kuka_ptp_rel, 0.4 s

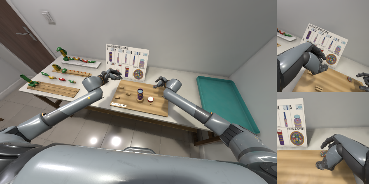R joints 27 40 -51 94 16 -44 99, 641 -95 115, 16 58 -80, 92 -39 -9, 33, tips 17 13 123, 27 80 125, 6 44 75, -13 40 67. L joints 7 59 -33 115 12 -27 112, 596 185 229, 35 -74 -57, -90 -43 0, 16, tips 17 -31 124, 25 -64 125, 6 -63 124, -13 -40 66. Torso joints 741. Base. Head 5 54. Camera 123 7 706, 58 5 -81, 9 -100 0

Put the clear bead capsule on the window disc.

R: PTP_REL {A1 -4.95, A2 -7.03, A3 6.16, A4 -8.12, A5 -12.08, A6 3.59, A7 10.65}
R: GRIP(33.4)
L: GRIP(16.0)
